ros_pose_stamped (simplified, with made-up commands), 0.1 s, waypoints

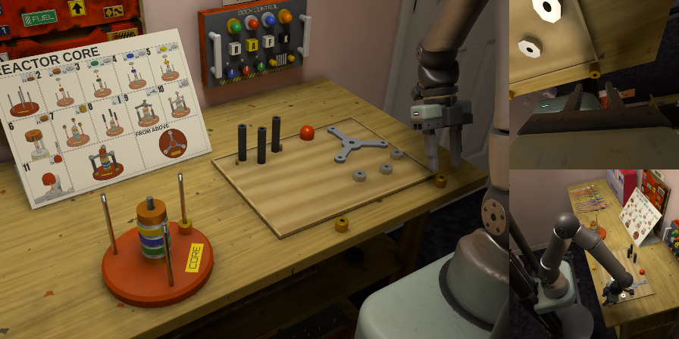R 301 -170 918, -46 12 -88, -24 -97 -1, 42. Base. Camera -211 582 1479, 70 -42 -58, -51 -86 1
pose: {position: {x: 0.3013, y: -0.1701, z: 0.9177}, orientation: {x: -0.963, y: 0.116, z: 0.242, w: 0.032}}
gripper: {position: 0.0424}
base: {forward: 0.0000, left: 0.0000, turn_left: 0.000}

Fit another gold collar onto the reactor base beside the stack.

pose: {position: {x: 0.3003, y: -0.1728, z: 0.9102}, orientation: {x: -0.964, y: 0.115, z: 0.239, w: 0.030}}
base: {forward: 0.0001, left: 0.0001, turn_left: 0.000}
